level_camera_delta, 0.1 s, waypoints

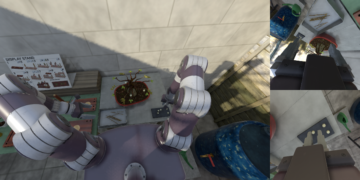R 262 782 375, 2 100 7, 96 0 -29, 18. L -306 659 257, 62 77 18, -52 23 82, 94. Base. Camera 885, 0 83 55, 100 0 0

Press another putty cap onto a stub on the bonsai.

R539546491501514500500 L500500500500501499501 B500500501
